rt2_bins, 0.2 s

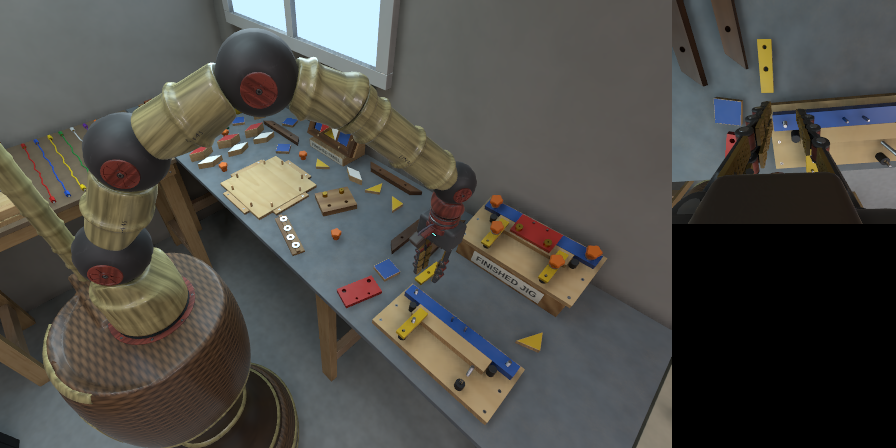R 555 -394 105, 0 0 -100, -12 -99 0, 34. Base. Camera 3 -594 820, 51 48 -71, 68 -74 -1

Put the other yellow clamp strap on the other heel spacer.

0 157 138 121 127 129 125 189 128 128 128
